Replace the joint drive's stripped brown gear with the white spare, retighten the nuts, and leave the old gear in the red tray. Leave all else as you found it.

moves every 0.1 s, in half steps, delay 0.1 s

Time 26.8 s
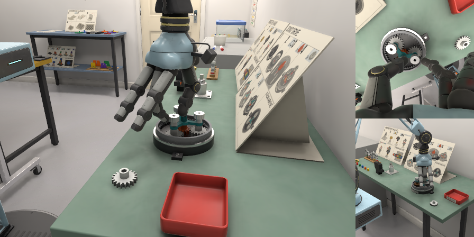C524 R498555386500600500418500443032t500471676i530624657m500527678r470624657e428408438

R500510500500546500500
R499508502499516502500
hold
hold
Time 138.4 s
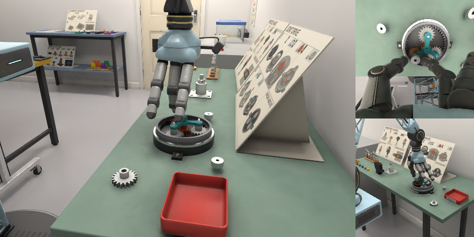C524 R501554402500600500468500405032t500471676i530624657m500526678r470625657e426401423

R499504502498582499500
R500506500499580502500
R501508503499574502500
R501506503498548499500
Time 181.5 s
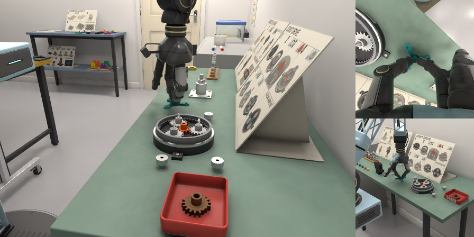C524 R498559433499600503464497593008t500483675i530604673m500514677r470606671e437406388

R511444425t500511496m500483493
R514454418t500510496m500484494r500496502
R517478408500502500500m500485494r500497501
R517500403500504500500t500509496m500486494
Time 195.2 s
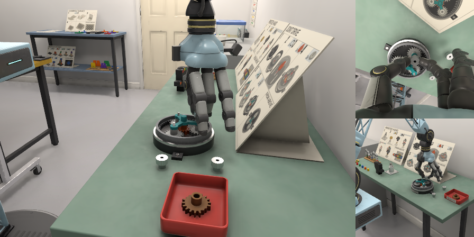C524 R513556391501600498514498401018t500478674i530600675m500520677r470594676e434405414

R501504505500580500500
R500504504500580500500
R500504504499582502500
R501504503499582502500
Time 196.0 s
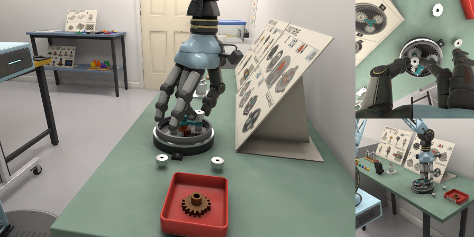C524 R513556392499600499412498452018t500478674i530600675m500520677r470594676e435411432

R501504503500548500500
hold
hold
hold
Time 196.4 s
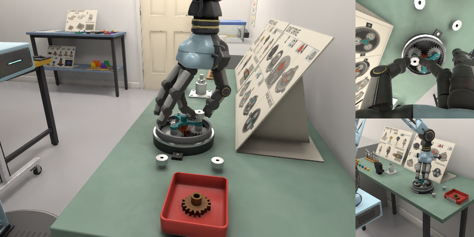C524 R513556392498600499404498472018t500478674i530600675m500520677r470594676e436413434

Rt500514495m500478491
Rt500499500m500499500
R501500503500494500500m500501500
R501498503500486500500
R499498502500460500500t500500499
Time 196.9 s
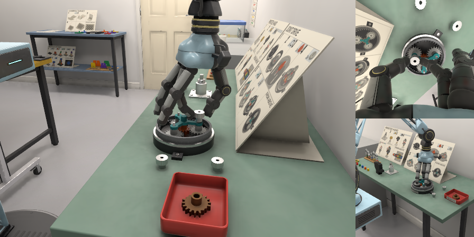C524 R513555392498600499405498468023t500476675i530600675m500522678r470594676e435412434

R499496502500432500500t500499500i500502499m500500499r500502499
R500496500501418498500t500497500m500502500
R502498501503416499500t500497500
R499500502503416499500t500498500m500502500
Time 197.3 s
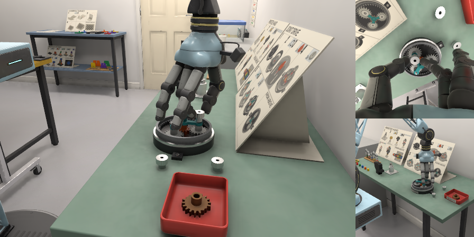C524 R513555391500600499430499428025t500475675i530601674m500524678r470596675e434409428

R499502502503418499500t500500499
R500502500503418499500t500501500i500502499r500502499
R500502500502418501500t500499501i500512492m500501500r500515492
R502502501502416501500t500498501i500513492m500502500r500520489
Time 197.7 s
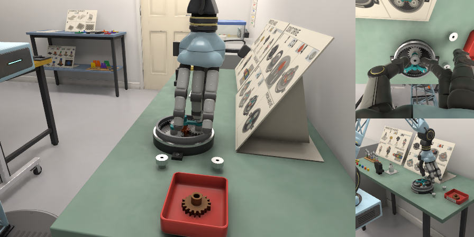C524 R513555391500600500492500400028t500474675i530604672m500525677r470599673e434405416

R501500503502416501500i500513491
R501502503502418501500t500498501i500512491r500515489
R501502503500418500500i500509492r500510492
R499502502500418500500i500508493r500508494
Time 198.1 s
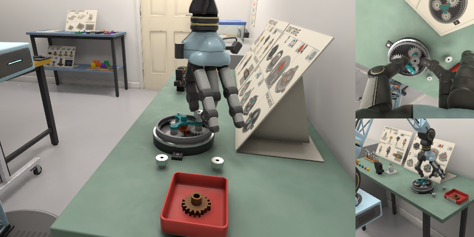C524 R513555391500600500552500415032t500472676i530621661m500527678r470620660e434404408

R499502502502418501500
R502502501502416501500
R502502501501416498500i500505496
R501500503501418498500i500505496
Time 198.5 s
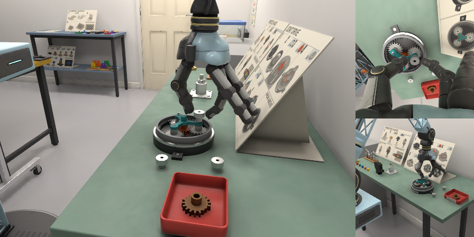C524 R513555391500600500592500461032t500471676i530622660m500527678r470624657e434403400

R499500502500418500500i500503497
R502502501502418501500r500500499
R502504501502418501500i500501499
R500502500500418500500i500503497r500501499
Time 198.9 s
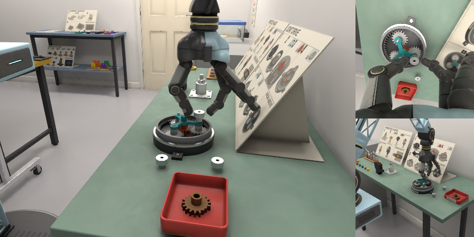C524 R513554391500600500598500522032t500471676i530622659m500527678r470623658e434403392

R499502502500416500500
R499502502500416500500
R500502500500418500500
R499502502500418500500
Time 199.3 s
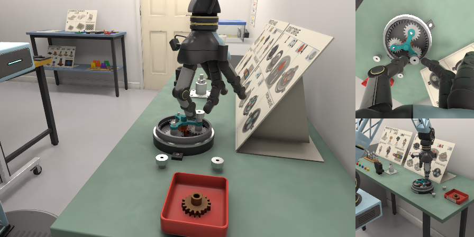C524 R513554391500600500572500569032t500471676i530622659m500527678r470625656e434403386

R500502504500418500500
R501502503502418501500
R499502502502418501500
R500502500500418500500
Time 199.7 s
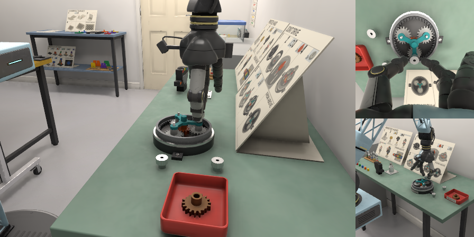C524 R513554391500600500511500599032t500471676i530622659m500527678r470625657e434405376

R499504502501418498500
R501502503501416498500
R499502502500416500500
R501502503500418500500
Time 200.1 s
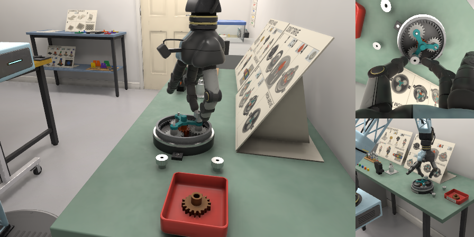C524 R513554391500600500451500587032t500471676i530622659m500527678r470625657e434407367

R501504503500418500500
R502506501500418500500
R501508503500422500500
R501508503500452500500
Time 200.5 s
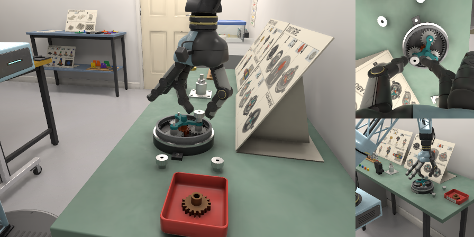C524 R513555391500600500410500544032t500471676i530622659m500527678r470625657e435411359

R499504502500484500500
hold
R501504503
hold
R501502503500500500500
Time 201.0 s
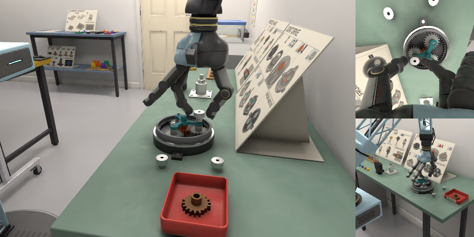C524 R513555391500600500407500537032t500471676i530622659m500527678r470625657e435411358

Rt500504500i500502498m500498501
R499502502500502500500t500505500m500496501
R499504502500504500500t500505500
R501504503500506500500t500505500i500503497m500494500
R501502503500522500500t500505498i500503497m500492497r500499501
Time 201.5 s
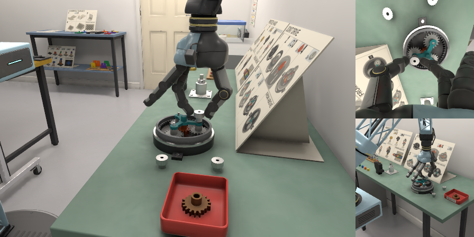C524 R513555391500600500408500539024t500476676i530621660m500523679r470625657e435411358

R501502503500554500500t500515494i500500499m500477490r500494505
R499504502500576500500t500522490i500496503m500467483r500493506
R501502503499584502500t500522491i500493505m500467484r500493506
R501502503499584502500t500525488i500494505m500462480r500492506
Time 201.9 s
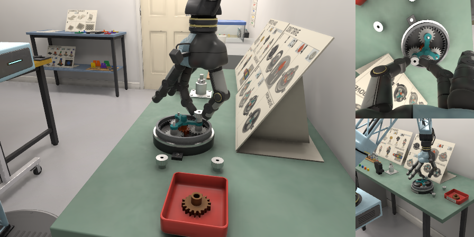C524 R513556391500600500437500578019t500478675i530613666m500520677r470619662e435408365

R501502503500584500500t500528487i500496503m500459477r500492506
R501500503500582500500m500458477r500492506
R501502503499582502500t500528487i500498501r500492505
R501502503499584502500r500492505
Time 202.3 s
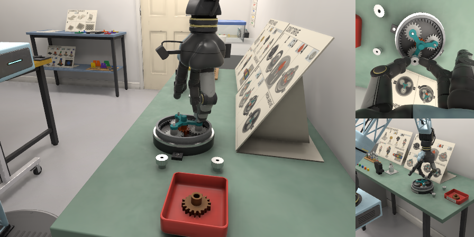C524 R513556391500600500494500600018t500478675i530609670m500520677r470610669e435406373

R501502503497584501500m500459478r500492505
R501502503498582499500t500527487i500497502r500492504
R501502503498582499500i500495503m500460478
R501502503500582500500
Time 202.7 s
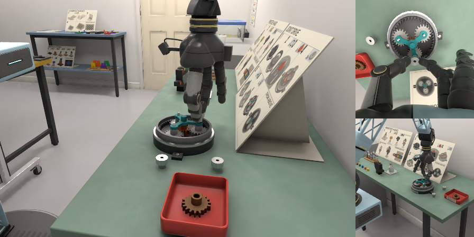C524 R513556391500600500553500584018t500478675i530606671m500520677r470600674e434404382

R502502504499584502500t500527488i500498501r500496502
R502502504499584502500i500498501r500496502
R502504504499582502500
R502504504498582499500
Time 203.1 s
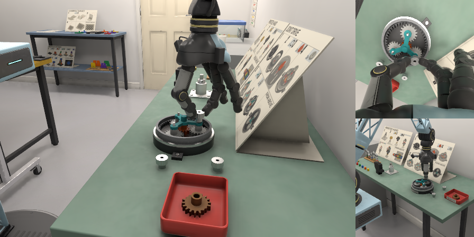C524 R513556391500600500593500538018t500478675i530603673m500520677r470596676e435404390

R501504503498584499500i500498501m500461479
R501504503500584500500
R501504503499582502500
R501504503499582502500
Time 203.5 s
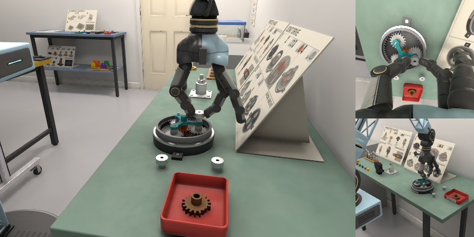C524 R513555391500600500597500477018t500478675i530601674m500520677r470595676e435403398

R501504503497582501500t500526488i500498501m500461480
R501504503498584499500
R501504503500584500500
R501504503500582500500
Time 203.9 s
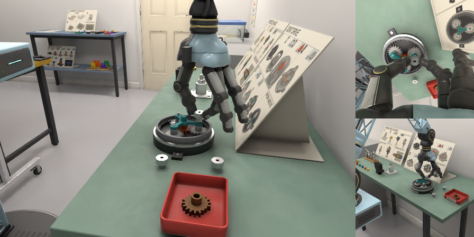C524 R513555391500600500565500424018t500478675i530600675m500520677r470595676e434404406

R501504503499582502500
R500504504499584502500
R501506503499584502500
R499504502497582501500i500499500m500462480
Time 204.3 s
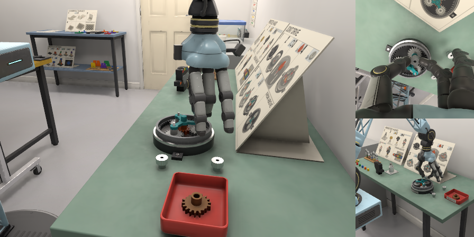C524 R513555391500600501517501401018t500478675i530599675m500520677r470595676e435405412

R500504504497582501500
R498504503498584499500
R499506502500584500500i500497501
R499506502500582500500
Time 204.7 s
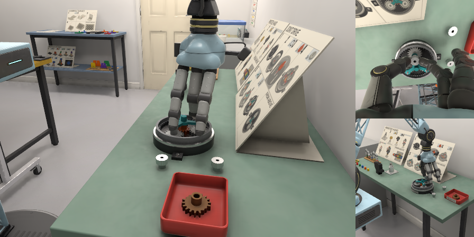C524 R513555391500600500450501414018t500479675i530598675m500520677r470595676e435407423

R498504503499582502500
R498504503497584501500
R498506503497584501500
R498504503500564500500
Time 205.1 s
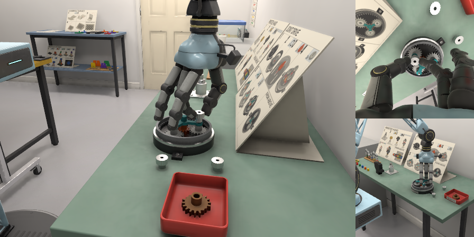C524 R513555391500600500409500459018t500478675i530596676m500520677r470595676e435411432

R498506503500532500500
hold
hold
R498504503500496500500t500520492i500499500m500470487
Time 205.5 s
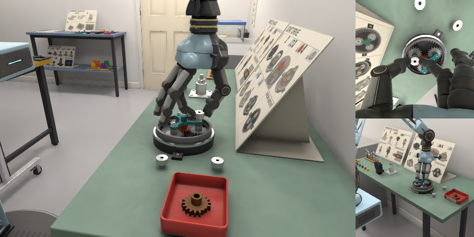C524 R513555391500600500404500473018t500478675i530596676m500520677r470595676e435412434

Rt500507498m500489497
R498502503499494502500t500499500i500501500m500499500
R498500503499486502500i500501500m500501500
R498500503500460500500t500500499
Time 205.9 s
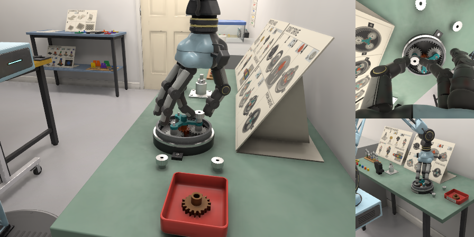C524 R513555391500600500405500468022t500476675i530596676m500522678r470595676e435411433

R499498502502432501500t500500499m500500499
R500498500502418501500t500498499m500502499
R502500501500416500500m500503499
R501500503500416500500t500498500
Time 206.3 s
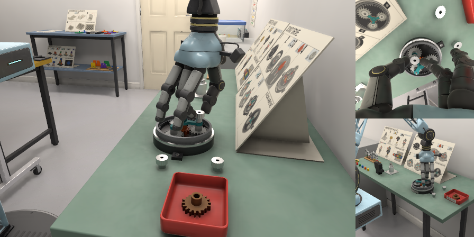C524 R513555391500600500430500429025t500475675i530596676m500523677r470595676e434409427

R501500503502416501500i500509495m500502501r500510495
R502502501502416501500t500498501i500517490r500517491
R500502500503416499500t500498501i500517490m500501501r500523486
R501502503501418498500t500498501i500516489r500519487
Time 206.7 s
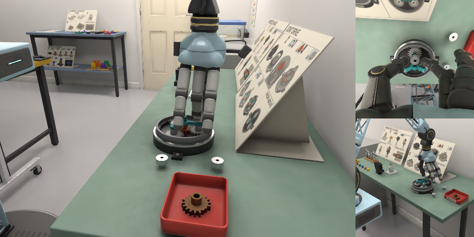C524 R513555391500600500493500400029t500473675i530610668m500526678r470611668e434406417

R501500503500418500500t500498501i500513491r500510492
R501502503500418500500i500510492m500501500r500506494
R499502502502418501500i500506495r500505496
R500502500502416501500i500502498r500503497
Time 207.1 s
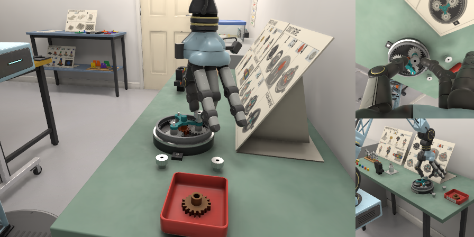C524 R513555391500600500552500415031t500472676i530621660m500526678r470619662e434404409

R502502501502416501500i500505496
R501502503500418500500r500505496
R499500502500418500500i500504497r500508493
R501500503500418500500i500501499
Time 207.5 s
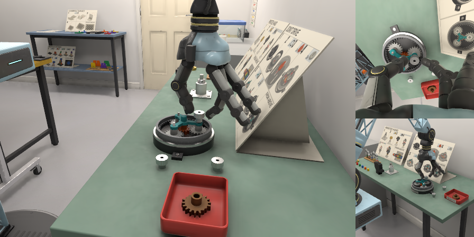C524 R513554391500600499592500461032t500472676i530625657m500527678r470621660e434403401

R502502501502418501500r500504496
R502504501502418501500
R499502502503418499500
R501502503501416498500i500502498
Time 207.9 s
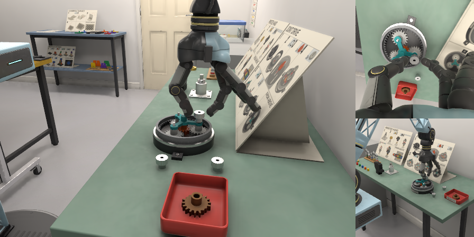C524 R513555391500600500598500521032t500472676i530623659m500527678r470625657e434403392

R499502502500416500500
R499502502500418500500
R501502503500418500500
R499502502500418500500
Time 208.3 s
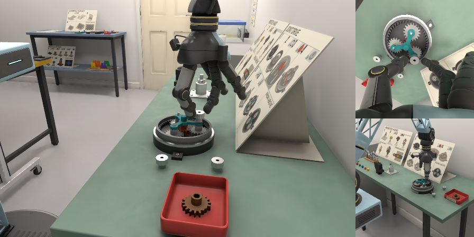C524 R513554391500600500572500569032t500472676i530623659m500527678r470625657e434403387

R501502503500418500500
R499502502500418500500
R499502502502416501500
R499504502502416501500
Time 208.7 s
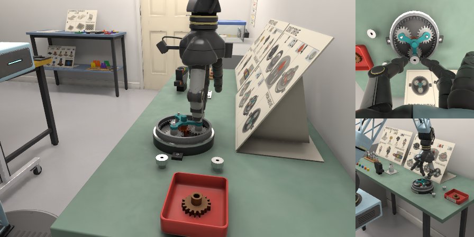C524 R513554391500600500511500599032t500472676i530623659m500527678r470625657e434405376

R502504501500418500500
R501502503500418500500
R501500503500418500500
R500502500501418498500
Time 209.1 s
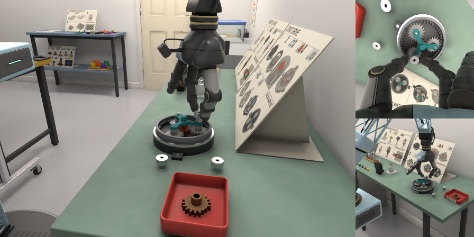C524 R513554391500600500451500587032t500472676i530623659m500527678r470625657e434407368

R499504502501418498500
R499508502500418500500
R501510503500422500500
R501508503500450500500
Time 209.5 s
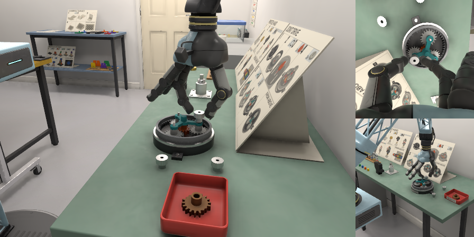C524 R513555391500600500410500544032t500472676i530623659m500527678r470625657e435410359

R501504503
Ri500503497
hold
hold
